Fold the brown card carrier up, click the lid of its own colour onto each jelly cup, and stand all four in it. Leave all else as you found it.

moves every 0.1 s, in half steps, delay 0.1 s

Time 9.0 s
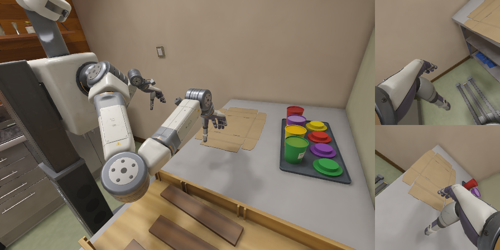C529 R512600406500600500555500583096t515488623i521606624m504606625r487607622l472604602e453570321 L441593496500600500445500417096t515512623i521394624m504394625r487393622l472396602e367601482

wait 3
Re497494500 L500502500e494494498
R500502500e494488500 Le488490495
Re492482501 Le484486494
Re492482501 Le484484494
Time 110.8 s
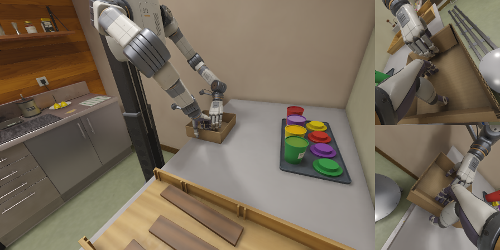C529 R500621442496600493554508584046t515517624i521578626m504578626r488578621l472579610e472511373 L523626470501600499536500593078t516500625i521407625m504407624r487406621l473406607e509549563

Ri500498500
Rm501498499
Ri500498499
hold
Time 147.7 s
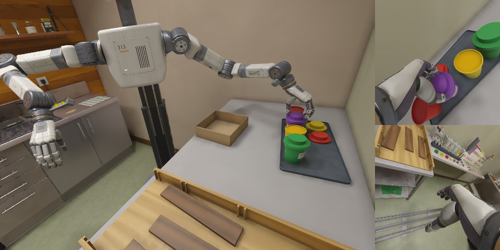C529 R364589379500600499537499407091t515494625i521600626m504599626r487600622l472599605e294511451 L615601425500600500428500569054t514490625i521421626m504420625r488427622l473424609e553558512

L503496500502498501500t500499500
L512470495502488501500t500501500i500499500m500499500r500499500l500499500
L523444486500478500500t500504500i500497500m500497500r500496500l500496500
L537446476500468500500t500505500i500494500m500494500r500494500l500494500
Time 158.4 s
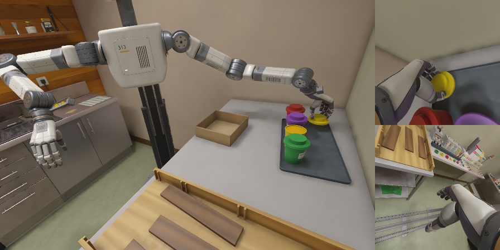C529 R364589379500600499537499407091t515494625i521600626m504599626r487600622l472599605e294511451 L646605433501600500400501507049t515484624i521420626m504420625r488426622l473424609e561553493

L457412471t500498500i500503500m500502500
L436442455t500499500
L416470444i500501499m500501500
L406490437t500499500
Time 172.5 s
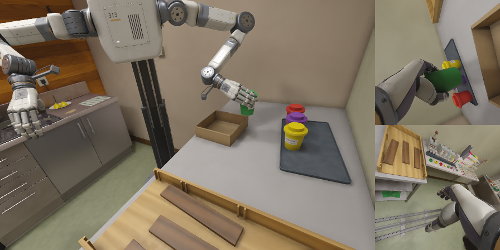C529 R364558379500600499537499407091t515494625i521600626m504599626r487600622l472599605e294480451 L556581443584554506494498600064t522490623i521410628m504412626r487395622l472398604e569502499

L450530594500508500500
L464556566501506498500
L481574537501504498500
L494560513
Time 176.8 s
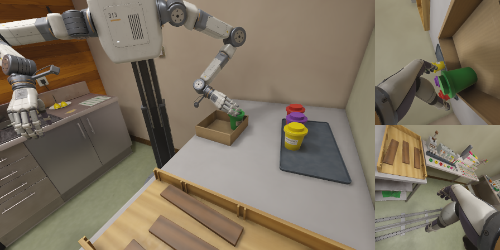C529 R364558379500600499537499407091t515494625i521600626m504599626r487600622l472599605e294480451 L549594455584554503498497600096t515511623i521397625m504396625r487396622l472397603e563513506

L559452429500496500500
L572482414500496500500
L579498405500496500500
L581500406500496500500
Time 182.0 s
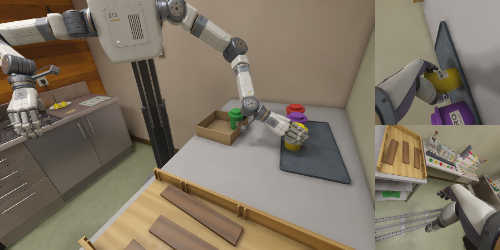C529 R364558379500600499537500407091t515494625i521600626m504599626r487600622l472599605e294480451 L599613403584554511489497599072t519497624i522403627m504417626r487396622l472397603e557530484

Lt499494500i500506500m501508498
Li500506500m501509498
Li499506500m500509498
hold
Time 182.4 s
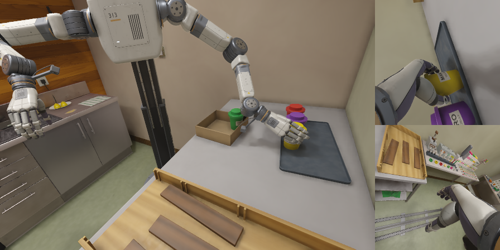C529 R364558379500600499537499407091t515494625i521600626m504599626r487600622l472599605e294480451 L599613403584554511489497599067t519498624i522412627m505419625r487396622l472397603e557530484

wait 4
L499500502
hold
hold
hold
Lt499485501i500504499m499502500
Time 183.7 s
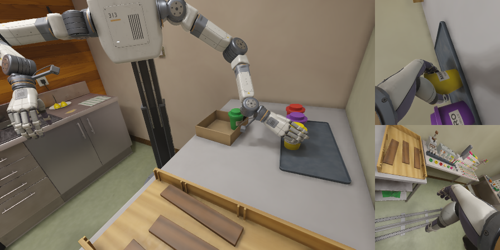C529 R364558379500600499537499407091t515494625i521600626m504599626r487600622l472599605e294480451 L599613403584554511489497599064t519494625i521416626m503416626r487396622l472397603e557530484

Lm502515497
hold
hold
hold
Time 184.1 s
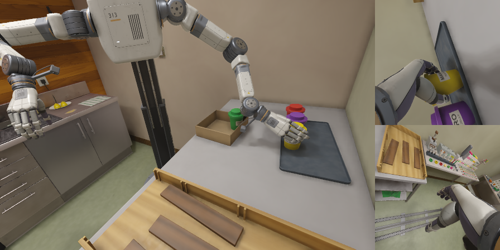C529 R364558379500600499537499407091t515494625i521600626m504599626r487600622l472599605e294480451 L599613403584554511489497599063t519496625i522418626m504418626r487396622l472397603e557530484

L499482502
L499460502
L496428502500500500500
L486406507
L463402518500502500500e543420527
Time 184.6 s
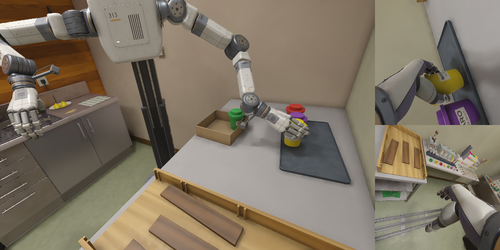C529 R364558379500600499537500407091t515494625i521600626m504599626r487600622l472599605e294480451 L599605404584554511489497599063t521497625i522418626m504419626r487396622l472397603e562522487

L439414531500504500500e537424524
L415448543
L402474550500504500500
L396494553
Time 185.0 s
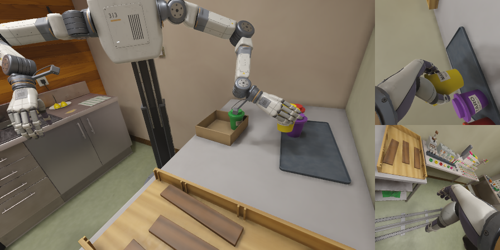C529 R364558379500600499537500407091t515494625i521600626m504599626r487600622l472599605e294480451 L586590410584554509491498600063t521497625i522418626m504419626r487396622l472397603e567511492

L395498555500504500500
L394500556
L392500555501504498500
L393500553501504498500
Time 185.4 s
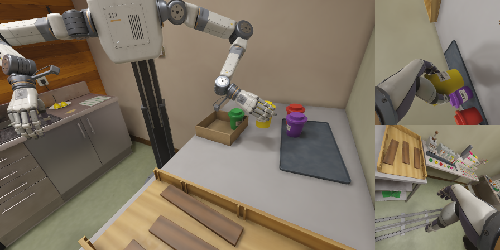C529 R364558379500600499537500407091t515494625i521600626m504599626r487600622l472599605e294480451 L566590421584554506494498600063t521497625i522418626m504419626r487396622l472397603e565514496

L392500555
L395498555500504500500e473542516
L396502553
L411514545500504500500
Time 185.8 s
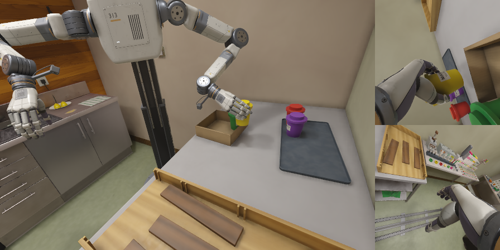C529 R364558379500600499537499407091t515494625i521600626m504599626r487600622l472599605e294480451 L546590431584554504497498600063t521497625i522418626m504419626r487396622l472397603e560522500

L432528536
L460524521
L481514510
hold
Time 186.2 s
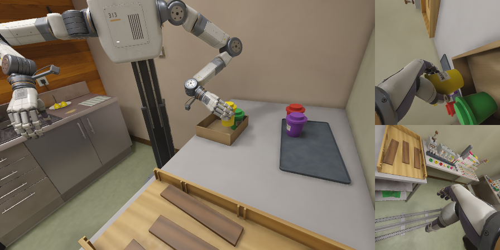C529 R364558379500600499537499407091t515494625i521600626m504599626r487600622l472599605e294480451 L534594437584554503498498600063t521497625i522418626m504419626r487396622l472397603e555530502

hold
hold
hold
L503524505
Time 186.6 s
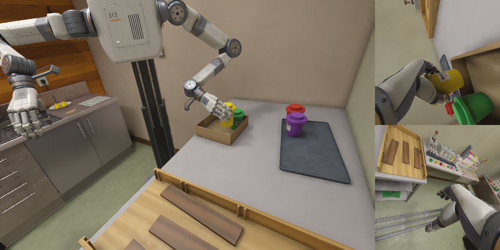C529 R364558379500600499537500407091t515494625i521600626m504599626r487600622l472599605e294480451 L534595438584554503498498600063t521497625i522418626m504419626r487396622l472397603e554530502

L508552509
L509574511
L506574505
L504558501
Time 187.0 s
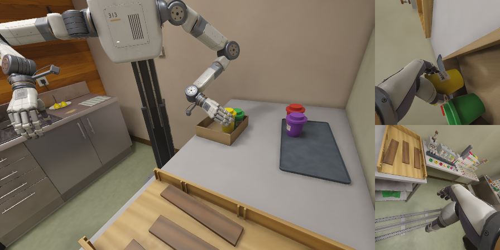C529 R364558379500600499537500407091t515494625i521600626m504599626r487600622l472599605e294480451 L536606439584554503498497600063t521497625i522418626m504419626r487396622l472397603e551534503

L503538500502502501500
L503522500
L502518501
L500510500e498504493
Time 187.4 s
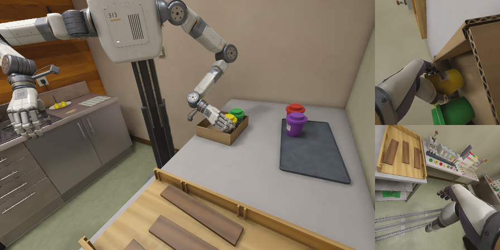C529 R364558379500600499537500407091t515494625i521600626m504599626r487600622l472599605e294480451 L536613439584554503499497600063t521497625i522418626m504419626r487396622l472397603e549536503

hold
L500500500
hold
hold
L502502501t499492500i500503500m500501500
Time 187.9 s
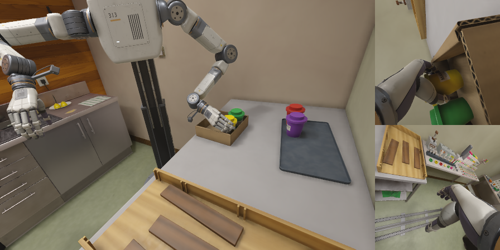C529 R364558379500600499537500407091t515494625i521600626m504599626r487600622l472599605e294480451 L536613439584554503499497600063t520497625i522418626m504419626r487396622l472397603e549536502

Lt501500500i500500501m500501500
Lt500502500i500498500m500498500r500498500
L500500500t500504500i500496500m500497500
Lt499510500i500485499m500485500
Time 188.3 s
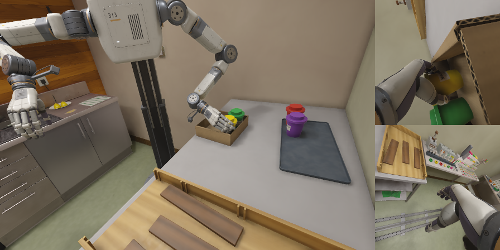C529 R364558379500600499537499407091t515494625i521600626m504599626r487600622l472599605e294480451 L536613439584554503499497600069t520499625i522415626m504416626r487394622l472397603e549536502

Lt497511499i499485500m500481499l500499500
Lt496504499i499489499m500487499
hold
Lt498499500
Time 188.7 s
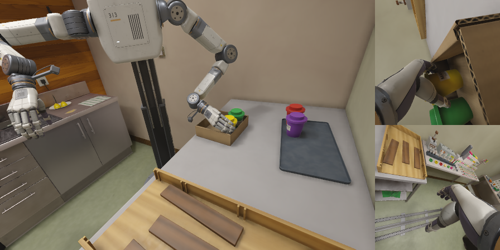C529 R364558379500600499537499407091t515494625i521600626m504599626r487600622l472599605e294480451 L536613439584554503499497600092t516507624i521400625m504400625r487394622l472397603e549536502

Lr500502500l500498499
Lr500505500l499500500
Ll500502501
Lm500497500
Lr500501500
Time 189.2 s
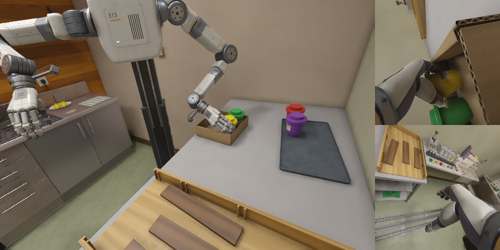C529 R364558379500600499537499407091t515494625i521600626m504599626r487600622l472599605e294480451 L536613439584554503499497600092t515507624i521400625m504400625r487399622l472399604e549536502

hold
L496486499t500503500i500496500m500493500r500497500l500498499
L487460500m500492500
L480434499
L480422499m500501500
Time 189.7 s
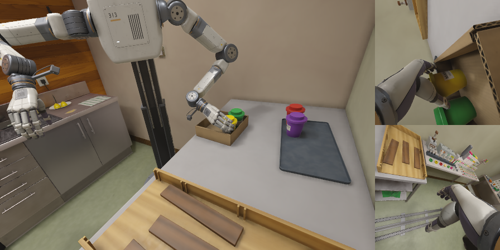C529 R364558379500600499537500407091t515494625i521600626m504599626r487600622l472599605e294480451 L534607439584554503499497600096t515510624i521396625m504393625r487396622l472397603e551534503

L495416496
L520412496500498497500
L553430490500496497500m500501500e550436488
L587460485
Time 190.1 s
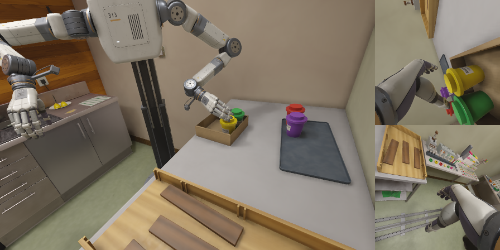C529 R364558379500600499537499407091t515494625i521600626m504599626r487600622l472599605e294480451 L537591438584554503498497600096t515510624i521397625m504395625r487396622l472397603e557526502

L608488479500496500500
L615500480500496500500
L614500482500496500500
L614500482500496500500
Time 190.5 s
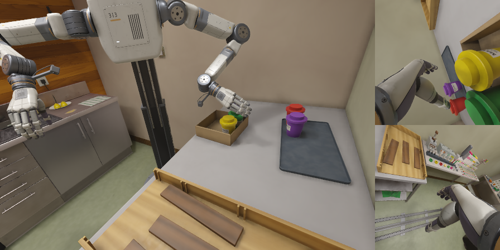C529 R364558379500600499537500407091t515494625i521600626m504599626r487600622l472599605e294480451 L558590434584554506495497600096t515510624i521397625m504395625r487396622l472397603e566511499

L614498482500496500500
L613500479500496500500
L612500480500496500500
L612500480499496502500
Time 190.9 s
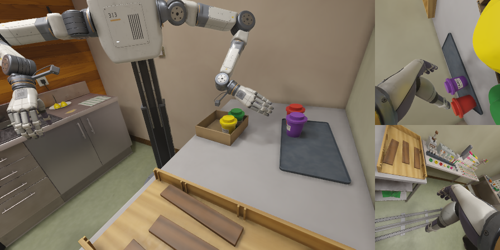C529 R364558379500600499537499407091t515494625i521600626m504599626r487600622l472599605e294480451 L580590430584553508493497600096t515510624i521397625m504395625r487396622l472397603e570500497

L614500482499496502500
L615500480500496500500
L599512483
L571536488500498500500
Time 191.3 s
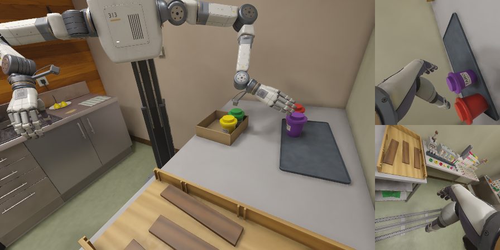C529 R364558379500600499537499407091t515494625i521600626m504599626r487600622l472599605e294480451 L601590427584554510490497599096t515510624i521397625m504395625r487396622l472397603e571496495

L541546493
L518532497
L507512498
hold
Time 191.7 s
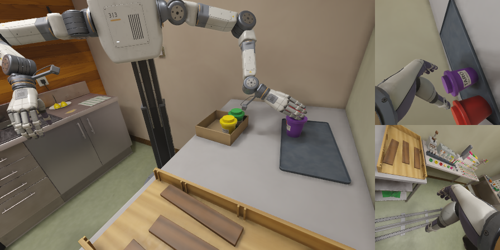C529 R364558379500600499537499407091t515494625i521600626m504599626r487600622l472599605e294480451 L607596426584554511489497599096t515510624i521397625m504395625r487396622l472397603e569503495

hold
hold
hold
L509526502
L517552504
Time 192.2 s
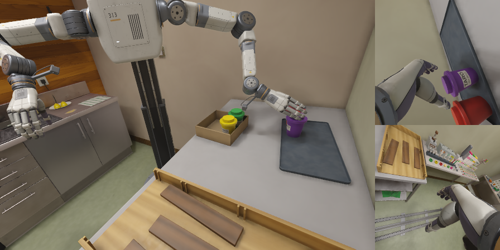C529 R364558379500600499537499407091t515494625i521600626m504599626r487600622l472599605e294480451 L607596426584554511489497599096t515510624i521397625m504395625r487396622l472397603e569504495

L522570505
L523566504e477560493
L521556503e479550490
L519542503e484538491
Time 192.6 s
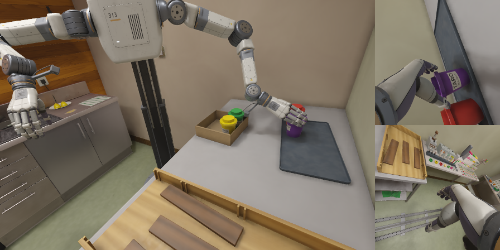C529 R364558379500600499537499407091t515494625i521600626m504599626r487600622l472599605e294480451 L611609426584554511489497599096t515510624i521397625m504395625r487396622l472397603e565515495

L511524502e490524494
hold
hold
hold
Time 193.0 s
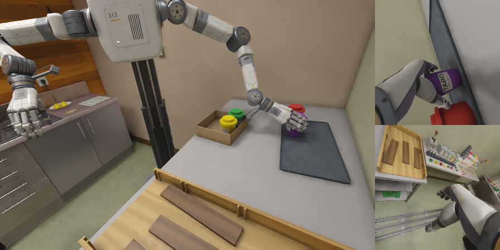C529 R364558379500600499537499407091t515494625i521600626m504599626r487600622l472599605e294480451 L613613427584554511489497599096t515510624i521397625m504395625r487396622l472397603e563518494

Lt502487501i500497499m500514501
Lt502484502i500506502m500516501
Lt502483501m500515500
Lt502488499m500513499
Li500503501m500510499
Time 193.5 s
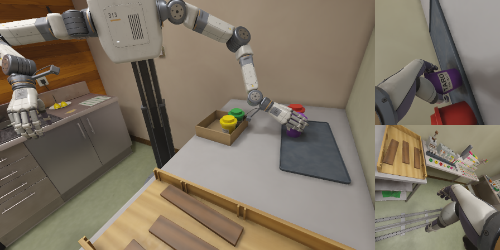C529 R364558379500600499537499407091t515494625i521600626m504599626r487600622l472599605e294480451 L613613427584554511489497599071t518493625i521402627m504411626r487396622l472397603e563518494

Lt501491498m500515497
Lt501486498m500515497
Lt501481498i500499500m500515497
Lt501477498
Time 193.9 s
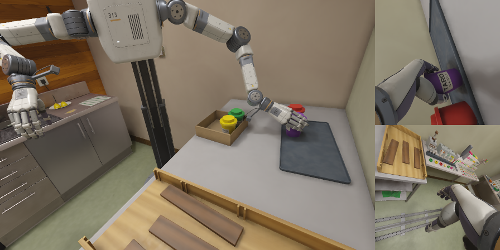C529 R364558379500600499537500407091t515494625i521600626m504599626r487600622l472599605e294480451 L613613427584554511489497599068t520492624i521404627m504414625r487396622l472397603e563518494

Lt500474498
Lt499476498i500501500
hold
hold
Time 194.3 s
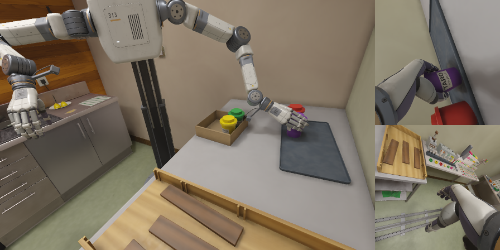C529 R364558379500600499537499407091t515494625i521600626m504599626r487600622l472599605e294480451 L613613427584554511489497599066t520488625i521404627m503411626r487396622l472397603e563518494

Lt499508499i500499499m502513499
Lt499509499i500504500
Lt499508499i500506500
Li500509501m500509499
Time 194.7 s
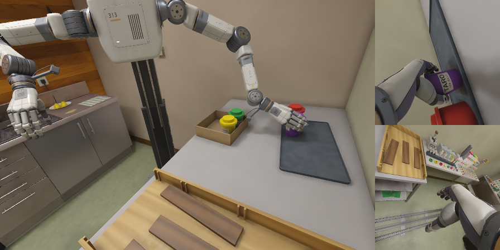C529 R364558379500600499537500407091t515494625i521600626m504599626r487600622l472599605e294480451 L613613427584554511489497599070t519498624i521408627m505418625r487396622l472397603e563518494

Lt499498500i500508500m500508499
Li500507500m501508499
Lt499496500m501509498
hold
